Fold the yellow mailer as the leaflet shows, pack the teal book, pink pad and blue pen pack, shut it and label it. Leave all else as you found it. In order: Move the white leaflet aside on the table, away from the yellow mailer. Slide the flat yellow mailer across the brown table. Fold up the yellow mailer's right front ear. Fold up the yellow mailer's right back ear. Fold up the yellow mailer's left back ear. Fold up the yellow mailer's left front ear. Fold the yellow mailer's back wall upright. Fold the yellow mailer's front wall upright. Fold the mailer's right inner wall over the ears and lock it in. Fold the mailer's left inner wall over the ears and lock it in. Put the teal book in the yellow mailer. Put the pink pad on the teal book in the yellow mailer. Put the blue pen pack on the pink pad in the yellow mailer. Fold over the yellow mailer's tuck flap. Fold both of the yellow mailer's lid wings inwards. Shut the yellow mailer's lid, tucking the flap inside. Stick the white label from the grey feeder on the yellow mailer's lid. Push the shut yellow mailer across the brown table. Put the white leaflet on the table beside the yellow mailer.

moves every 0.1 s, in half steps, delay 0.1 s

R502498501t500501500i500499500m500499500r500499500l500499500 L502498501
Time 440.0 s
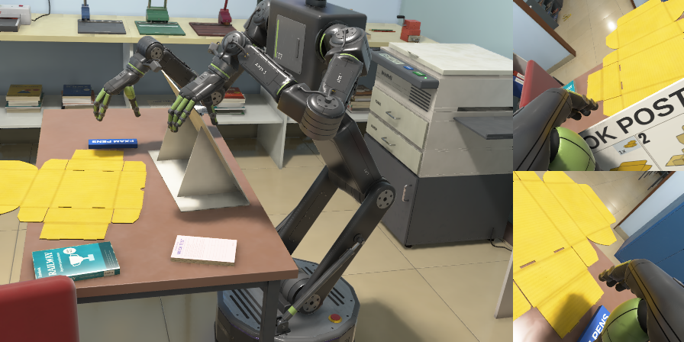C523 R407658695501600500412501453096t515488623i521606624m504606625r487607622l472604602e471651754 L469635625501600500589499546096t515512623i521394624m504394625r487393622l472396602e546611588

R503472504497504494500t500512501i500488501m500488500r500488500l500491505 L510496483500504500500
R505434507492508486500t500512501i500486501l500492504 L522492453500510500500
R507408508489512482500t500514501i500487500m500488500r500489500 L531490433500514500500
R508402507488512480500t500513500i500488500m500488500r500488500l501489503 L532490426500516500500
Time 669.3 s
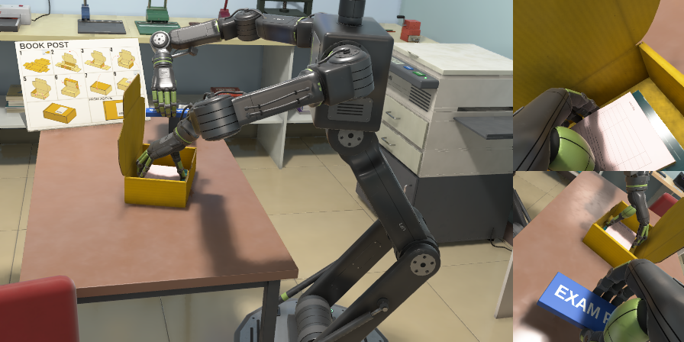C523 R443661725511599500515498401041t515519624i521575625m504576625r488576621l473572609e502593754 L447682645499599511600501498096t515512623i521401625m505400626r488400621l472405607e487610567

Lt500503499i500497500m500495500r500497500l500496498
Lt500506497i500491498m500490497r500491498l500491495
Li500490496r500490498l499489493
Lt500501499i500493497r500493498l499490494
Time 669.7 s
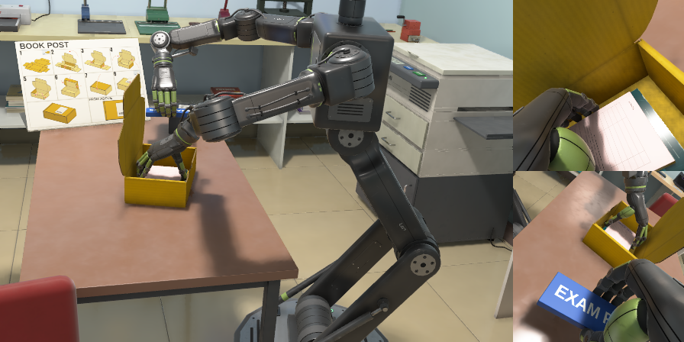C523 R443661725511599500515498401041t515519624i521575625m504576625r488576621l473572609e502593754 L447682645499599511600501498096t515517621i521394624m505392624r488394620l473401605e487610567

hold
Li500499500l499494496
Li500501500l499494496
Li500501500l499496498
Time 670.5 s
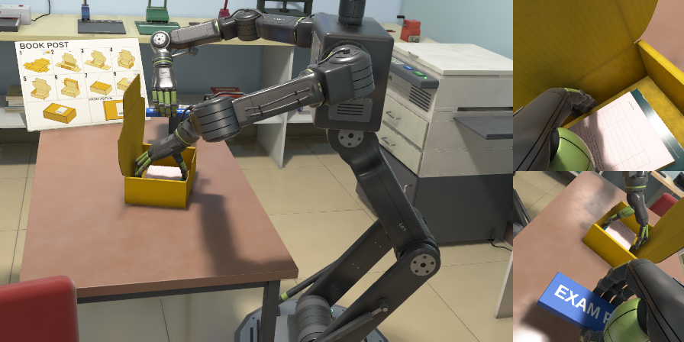C523 R443661725511599500515498401041t515519624i521575625m504576625r488576621l473572609e502593754 L447682645499599511600501498096t515517621i521390622m505390623r488389619l472392599e487610567

hold
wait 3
L500496496
hold
Lm500499500
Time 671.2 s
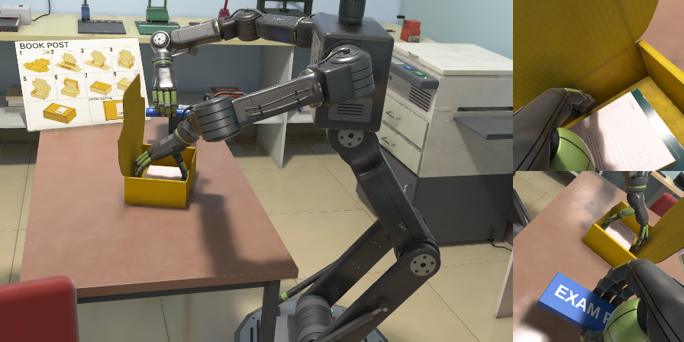C523 R443661725511599500515498401041t515519624i521575625m504576625r488576621l473572609e502593754 L447682645499599511600501498096t515517621i521390622m504390623r488389619l472392599e487610567

hold
L502498498
R504496496500502500500 L502496498
R507498482500514500500 L502478498
R509498466500528500500 L502456498498500502500t500497502i500503502m500502501r500503502l500502502
R511498458500534500500 L506440498496500510500t500496501i500501500m500501500e490464502
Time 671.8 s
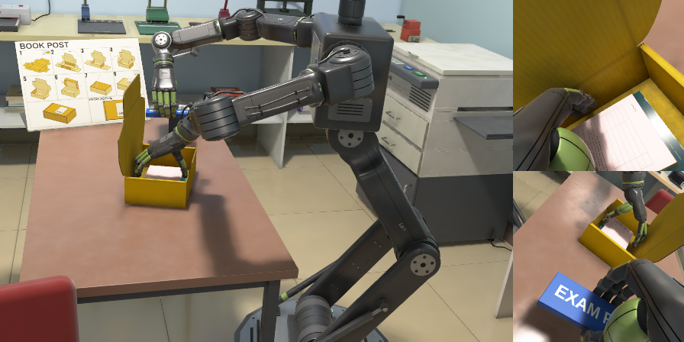C523 R443662722511599499508498400041t515519624i521575625m504576625r488576621l473572609e503593755 L447679645499599511600501498096t515517621i521390622m504390624r488389619l472392599e487609566

R511498456500536502500 L510432498492500516500t500490503i500504502m500503501r500506502l500505504e490464504
R511498456500536502500 L514422490489500520500t500486504i500506502m500505502e492462500
R509498456500536500500 L519416479489498518500t500501500i500501501m500502501e496460488
R509496454500536500500 L521420453t500496501i500509502m500511501r500512500l500507504e507454460
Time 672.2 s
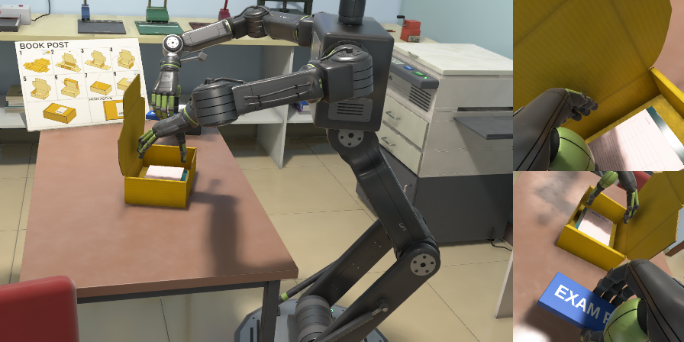C523 R445662714510599497482499402041t515519624i521575625m504576625r488576621l473572609e509592761 L449664643487599504599513498095t515506625i521395624m504394625r488395621l472397603e486602566

R511498454500536500500 L520432429502500502500t500497500i500508501m500512500r500512500e524454425
R511498454500536500500e512482510 L519438413508502498500t500490500i500510501m500512500r500512500l500508504
R511496454500538500500 L521440411510502494500t500489500i500512500m500512500r500512500l501509504
R511496456500538500500 L521442411510502494500t500489500i500512500m500512500r500512500l501510503
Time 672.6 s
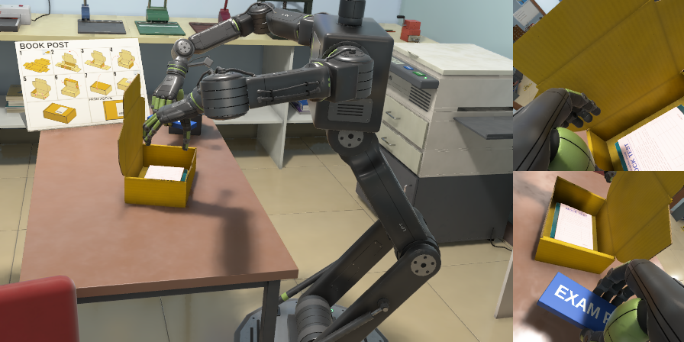C523 R447662704509599495456499410041t515519624i521575625m504576625r488576621l473572609e512589764 L452650628485599506599515499078t515500625i521405626m504408625r488409622l472405607e491592551

R511500456500536500500 L517444412512502494500t500488500i500511500m500512500r500512500l500511501
R509500456500536500500 L507448416512500492500t500489500i500511500m500512500r500512500l500512500
R509498456500536500500t499511498m501499500 L494454426512500492500t500490500i500512500m500512500r500512500l500510500e574474434
R511498458500536500500e482470483 L474464439512502494500t500490500i500512500m500512500r500507500l500512500
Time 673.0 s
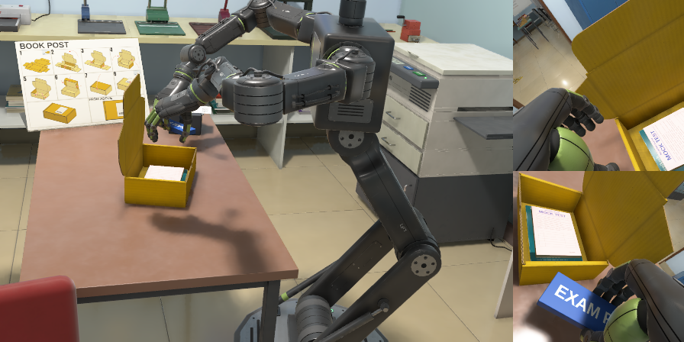C523 R449662695508599493434500425041t515519624i521575625m504576625r488576621l473572609e512583763 L455639610490598515600510499048t515486625i521421626m504424625r488425622l473421609e507587531

R511498458500534500500e484492488 L455472451512502494500t500490500m500505500r500505500l500505500
R511500454500536500500e484516490 L435482462514502492500t500491500i500506500m500504500r500503500l500504500
R507498450500536500500 L415488473516502492500t500498499i500503499l500503500
R508502444500538500500 L405498481516500490500t500498500i500502500l500502500
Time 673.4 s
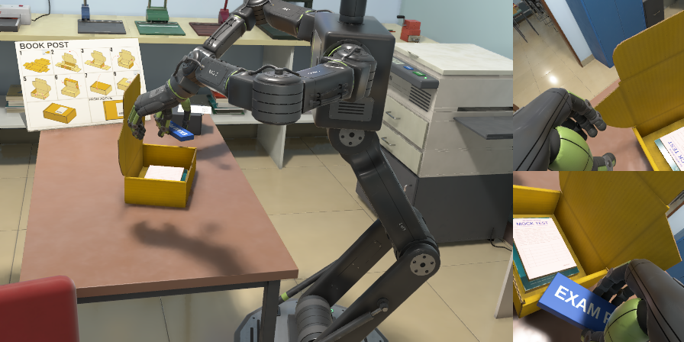C523 R451663684506599491415500447041t514520624i521575625m505577625r488576621l473572609e507582759 L441634600497596527600504498026t515474624i521433625m504433626r488432622l473430609e514583525

R506498434498538502500 L400494483516500492500t500496499i500503499m500501499l500501500
R508498422498538502500 L432496490510500496500t501490498i500505499m500502499
R509496414500536500500t501511498r500499500e440526430 L476498495504500500500t500499500i500500501m501500500
R511496404500536500500e433522410 Li500498501m500499501
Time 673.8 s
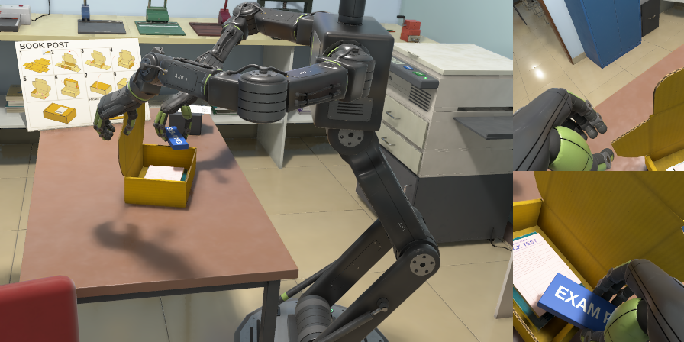C523 R452663670503599490405500469041t514520624i521575625m505577625r488576621l473572609e501588753 L426633599501594534600500498018t516469623i521436624m504434625r488433622l473430609e509584529

R511498398500536502500e433522394
R509498394500536502500e439524384 L502496500
R507500398500534500500e450522378
R506502432500522500500e471516415 Lt500501500
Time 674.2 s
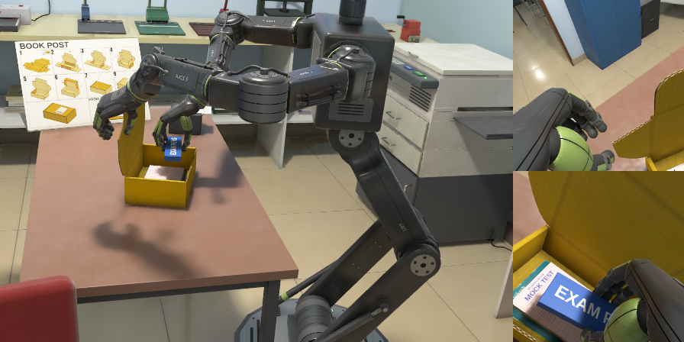C523 R454663648500599490400499495041t514520624i521575625m505577625r488577621l473572609e487593732 L426633598500594535600500498023t515472624i521434626m504433626r488433622l473430609e509584529

R505498474500510500500e491510468
R504496500e500506498
Re500498502
Rt502511498m499498500
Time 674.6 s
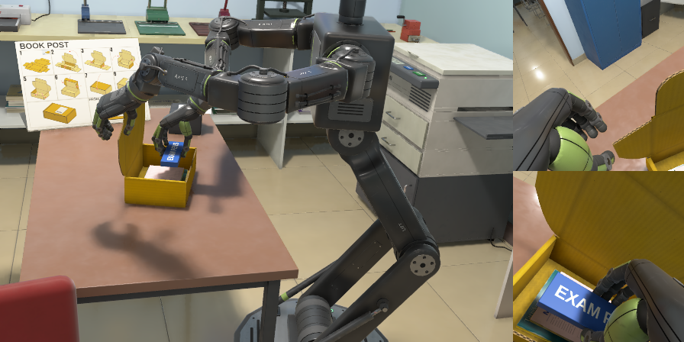C523 R454663642500599490400500502041t514520624i521575625m505577625r488576621l473572609e483595721 L426633598500594535600500498024t515473624i521434626m504433626r488433622l473430609e509584529

hold
R500498500
R488508502500500510500
R472520501499502520500
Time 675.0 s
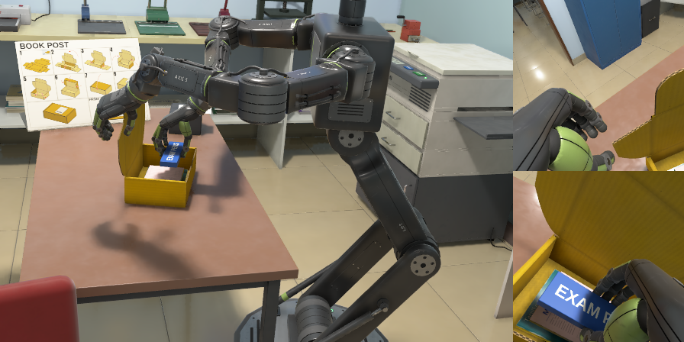C523 R454663642499599490400499502041t515520624i521575625m504576625r488576621l473572609e483595721 L426633598500594535600500498024t515473624i521434626m504433626r488433622l473430609e509585529

R470532501500502516500
R476536499
R484540502500500494500
R494540502500500486500
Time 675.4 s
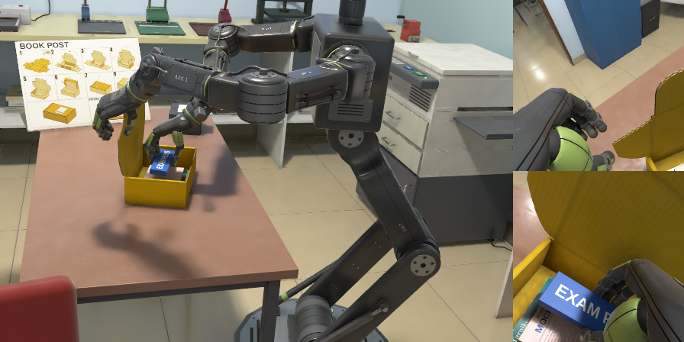C523 R447671641491599490400491503041t515520624i521575625m504576625r488576621l473572609e483600719 L426633598500594535600500498024t515473624i521434626m504433626r488433622l473430609e509585529

R498534502498500488500e500510492
R502528502498500494500t500509498i500494499
R502514502500500498500t500504500i500497500m500499500
R504504502t500499500i500501500m500501500r500501500l500501500
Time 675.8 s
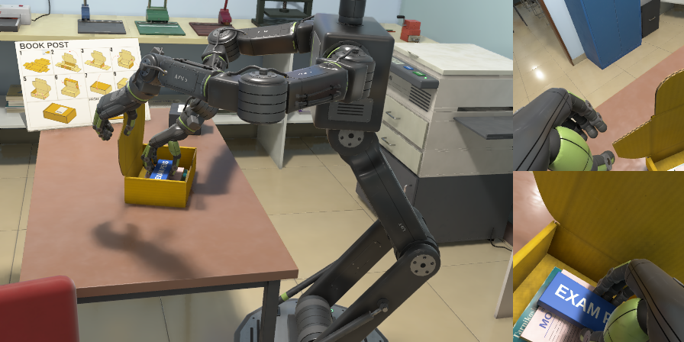C523 R447678641498599490400499503041t515519624i521575625m504576625r488576621l473572609e484603718 L426633598500594535600500498024t515473624i521434626m504433626r488433622l473430609e509584529

Rt500497500i500503500m500503500r500503500l500503500
Rt500496500i500505500m500505500r500505500l500505500
Rt500489500i500510500m500509500r500509500l500515500
Rt500491500i500507500m500506500r500507500
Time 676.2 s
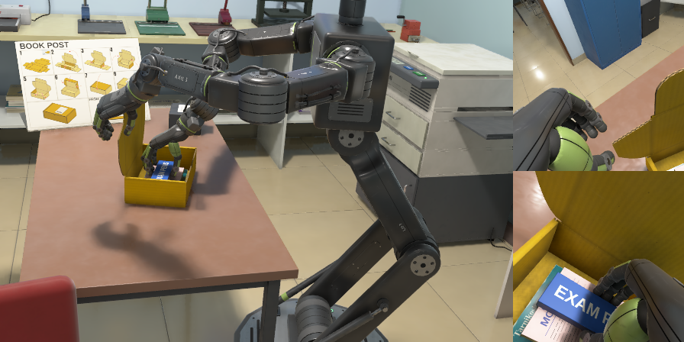C523 R447678641498599490400499503050t515515624i521580626m504580625r488580621l473576609e484603718 L426633598500594535600500498024t515473624i521434626m504433626r488433622l473430609e509584529

Rt500495500
Rt500499500l500502500
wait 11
R500498502
hold
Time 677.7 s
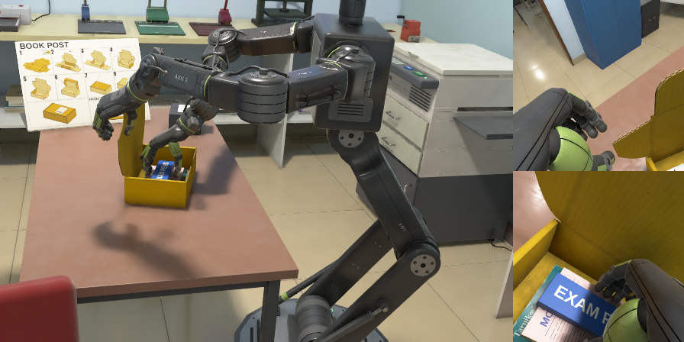C523 R447678641498599490400499503062t515508625i521586626m504585625r488586621l473588609e484603718 L426633598500594535600500498024t515473624i521434626m504433626r488433622l473430609e509584529

R502498502
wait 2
R502474502
R504446504500500502500r500497500l499497500
R508420504504500510500t500505500i500498500m500499500e494456508
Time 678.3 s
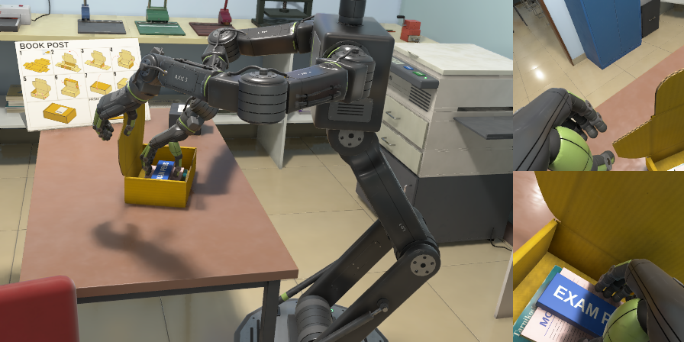C523 R447675641498599490400498503062t515508625i521586626m504585625r488586621l473588609e484601719 L426633598500594535600500498024t515473624i521434626m504433626r488433622l473430609e509584529

R512408504508500516500i500496500m500495500r500496500l500497500e492446500
R506398504506500514500i500495500r500497500l500497500e496444506
R498394506502500510500i500499500m500499500r500496500l500495500e500442510 Le498498502
R494394506500500508500t500507500i500497500m500499500r500496500e502440512 Le500500502
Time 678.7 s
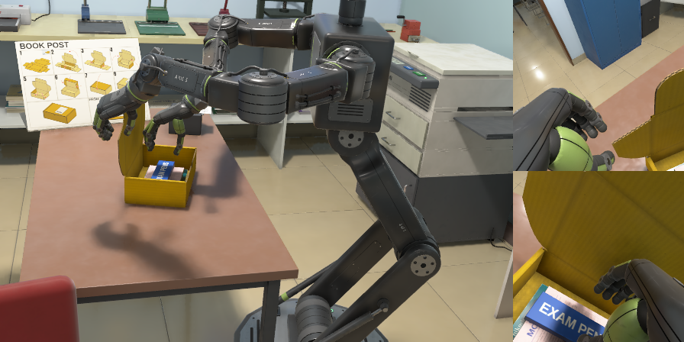C523 R448655642488599493401489503053t515513625i521581626m504581625r488581621l473583610e483589721 L426633598500594535600500498024t515473624i521434626m504433626r488433622l473430609e509584529

R494396506500500506500t500504500i500495500m500495500r500495500l500496500e504442508
R494394506500500506500t500504500e506446508
R492388506500500506500t500504500i500495500m500495500r500496500l500496500e508444506
R492396506500500506500t500501500i500499500m500499500e510448506
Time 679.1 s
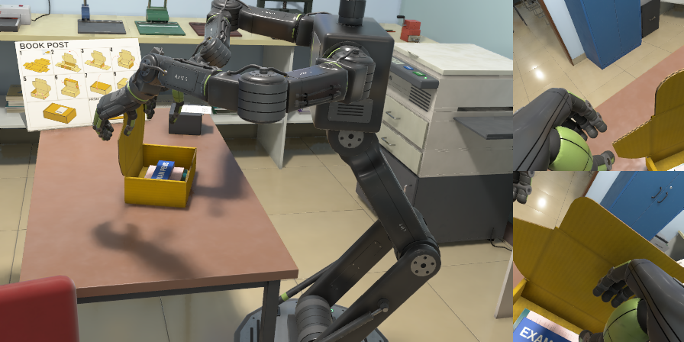C523 R446635643484598493401484503045t515517625i521577626m504577625r488576621l473579609e483579722 L426633598500594535600501498024t515473624i521434626m504433626r488433622l473430609e509584529

R490400508500500508500t500506499i500496499m500498499r500496500l500496500e512450508
R484414510500500512500t500501500i500499500m500499500e512460510
R476434513499500518500t500505499i500497500m500498500e510474512
R463456517499500524500t499500500i501500500m500500501e508490516
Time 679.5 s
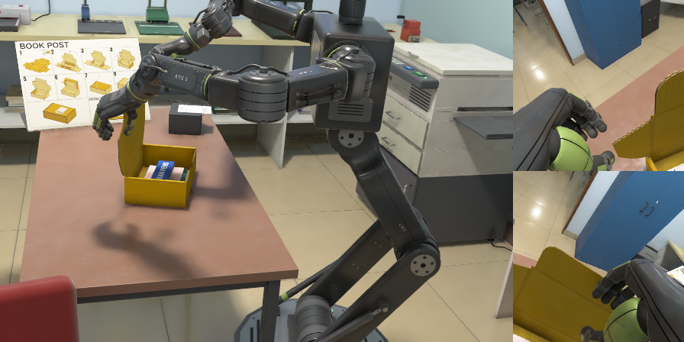C523 R443615644478597493403478503038t515522624i521574625m504575625r488572621l473574609e486569724 L426633598500594535600500498024t515473624i521434626m504433626r488433622l473430609e509584529

R453474521497498530500t500505500i500497500m500499500e505504518
R449492525497498534500t500500501i500499500e503518518
R451498525499500534500t500505499i500497499m500497499e501522518
R470500515499500522500t500498500i500499500m500497500
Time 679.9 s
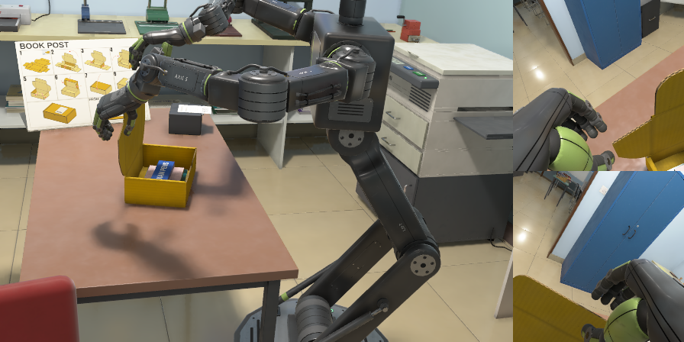C523 R432608648458590492409458503033t515524624i521572625m504574625r488572621l473574609e487569728 L426633598500594535600500498024t515473624i521434626m504433626r488433622l473430609e509584529

Rm500498500
hold
R504498502
R504502502r500497500l500497500
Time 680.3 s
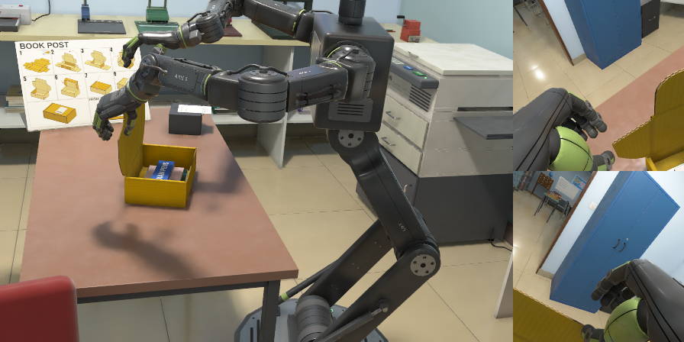C523 R428608650450586491414450503033t515523624i521571625m504571625r488572621l473574609e487571729 L426633598500594535600500498024t515473624i521434626m504433626r488433622l473430609e509584529

R502520502500500504500t500506499i500497500m500499500
R502540502500498508500t500504500i500496500m500495500r500496500l500496500
R502548500500498510500t500504500i500495500r500496500l500496500
R502544502500500510500t500502500i500495500m500495500r500496500l500495500e494528496
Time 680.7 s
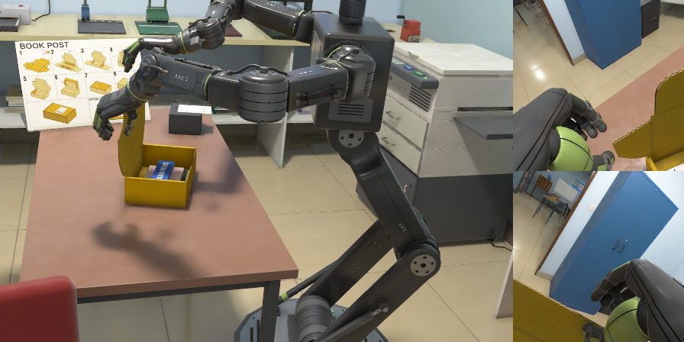C523 R428613650447585491415447502027t515526624i521568625m504569625r488568621l473571610e487574729 L426633598500594535600500498024t515473624i521434626m504433626r488433622l473430609e509584529

R502534502500500510500t500503500i500496500m500495500r500496500
R502520500500500510500t500503500i500495500m500495500r500496500l500495500
R502508500500500508500t500503500m500496500
R504504502500500506500t500503500i500496500m500496500r500496500l500496500
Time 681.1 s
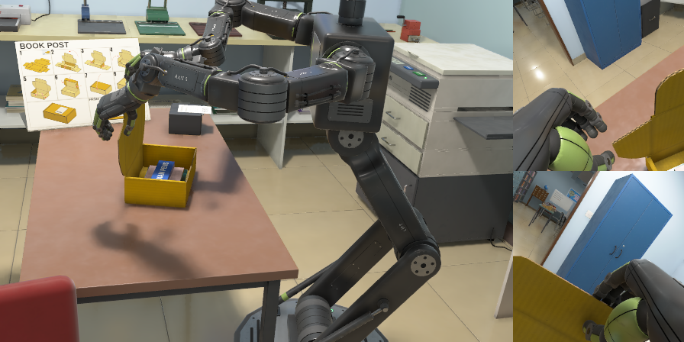C523 R427620649441580491419441502018t515529624i521563625m504563625r488563621l473565610e486579729 L426633598500594535600500498024t515473624i521434626m504433626r488433622l473430609e509584529

R504500502500500508500t500503500
R504498502500500508500t500504500i500496500m500496500r500496500l500496500
R504498502500500506500t500501500
R504498502500500506500t500507498i500496499m500499499r500495500l500498499
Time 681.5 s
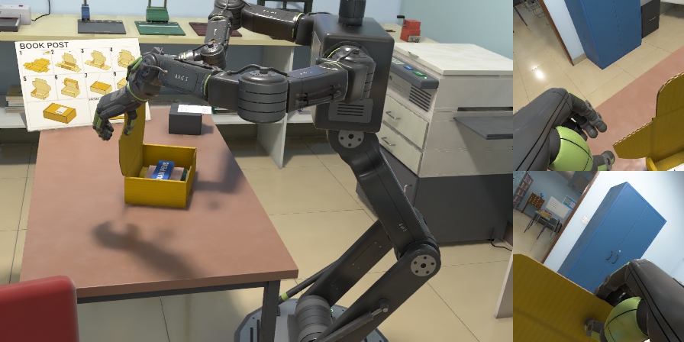C523 R427621649437577491422437502011t515532624i521558625m504558625r488559621l473561610e485581728 L426633598500594535600500498024t515473624i521434626m504433626r488433622l473430609e509584529

R502500502500500508500t501515495i500493497m500498498l500497499
R502500502500500508500t502522492i499491496m500496498
Rl501498500
Ri499492497m500497499r500498500l501498500
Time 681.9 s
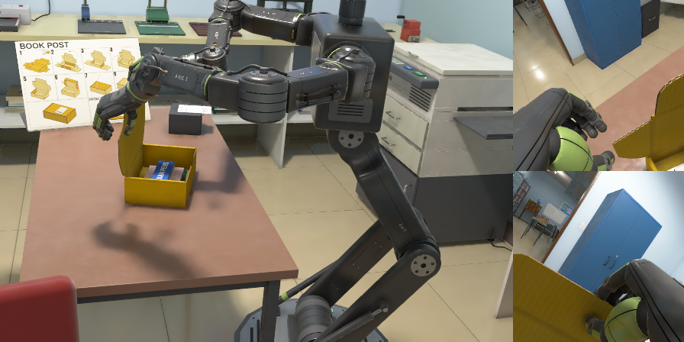C523 R427621649434574491425434502004t515535623i521554624m504555624r488554621l472560609e485582728 L426633598500594535600500498024t515473624i521434626m504433626r488433622l473430609e509584529

Rt502519493m500497499l501497499
Ri500491497r500498500
Rr500498500
Rt503520492
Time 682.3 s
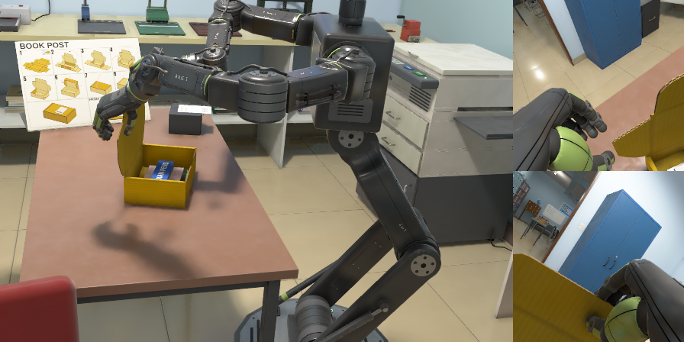C523 R427621649434574491425433501002t515536623i520554624m504553623r488553622l472559609e485582728 L426633598500594535600500498024t515473624i521434626m504433626r488433622l473430609e509584529

R502496504
hold
Rm500497499r500497498l500499500
hold
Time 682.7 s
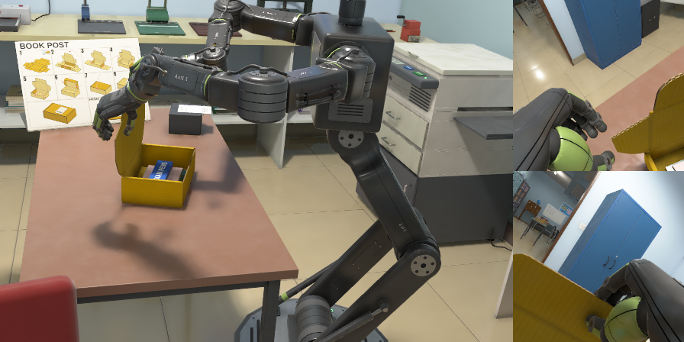C523 R427621650434574491425434502001t515537623i521553624m504553623r488552622l473558609e485582728 L426633598500594535600500498024t515473624i521434626m504433626r488433622l473430609e509584529

R502496502
hold
R506498502502500510500
R516502502501500524500e496514492
R524506501501500534500e493522482
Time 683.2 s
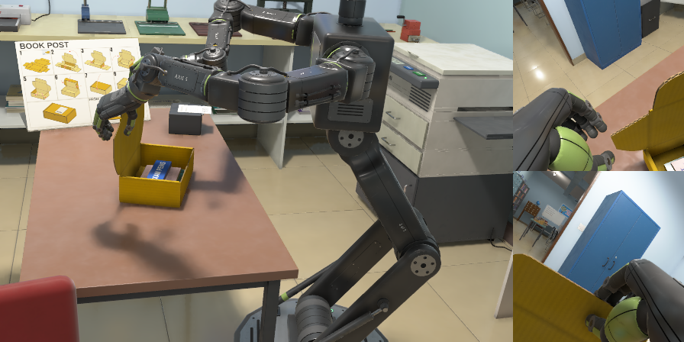C523 R427621650432573491427432501001t515537623i521553624m504552623r487551621l472559609e485583728 L426633598500594535600500498024t515473624i521434626m504433626r488433622l473430609e509584529

R526506501501502538500
R524508501501502538500
R522512501501500538500
R522512501501500538500
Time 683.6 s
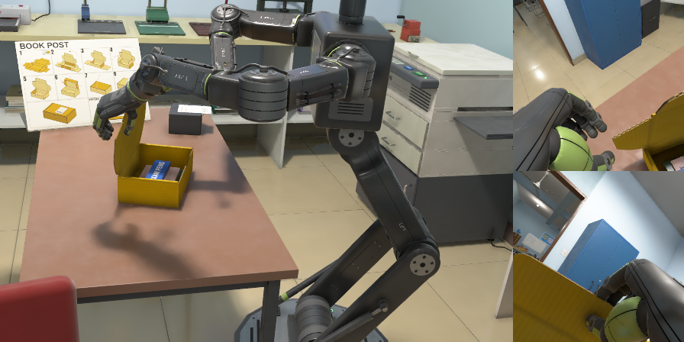C523 R432622650416553492446416501002t515537623i521554624m504552623r487551621l472559609e484588725 L426633598500594535600500498024t515473624i521434626m504433626r488433622l473430609e509584529

R522516501499500538500e499552482
R520518503499500538500t502519493i499489496m501496498l500498500e504564488
R520524503501500538500e508570488
R520526503501500534500e512568490
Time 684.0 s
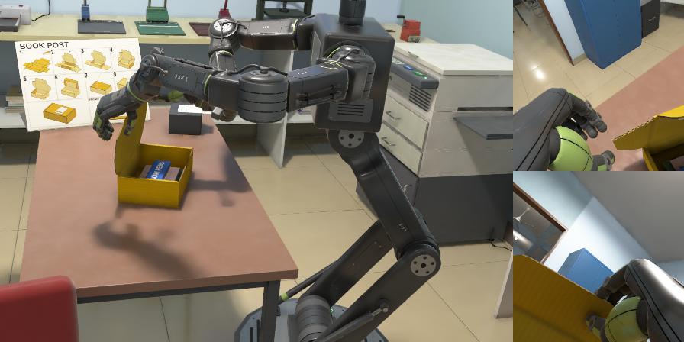C523 R436624649405529491471404501001t515537623i520554624m504552623r487552621l472559609e484599721 L426633598500594535600500498024t515473624i521434626m504433626r488433622l473430609e509584529

R516530502501500528500l500497499e514564490
R514530502501502524500e514556490
R512532504499502520500t502517494m500494497r501496498e514548490
R510530504500500514500t501514495i500491497e514542492 L502498502
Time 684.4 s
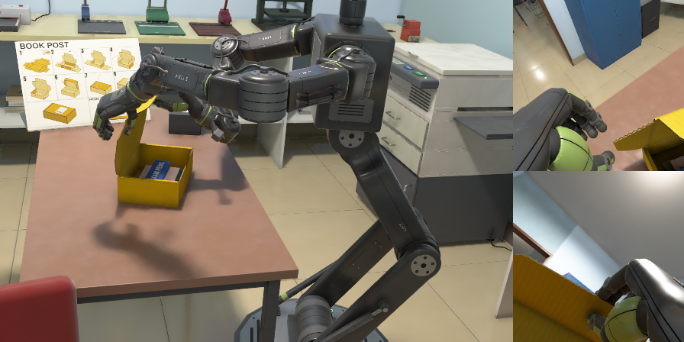C523 R439628649401507492493400500000t515539623i520554624m504553624r487553622l472557609e486611720 L426633598500594535600500498024t515473624i521434626m504433626r488433622l473430609e509584529

R508530504500500512500t501511496i501492497e514538494
R506530504500500510500t501506498i500496499m500497499r500498499e514536494
R502528504500500506500t500501500i499501500m501500500r499500500l500501500e512532492
R498526504500500504500t500500499i499501500e512528496
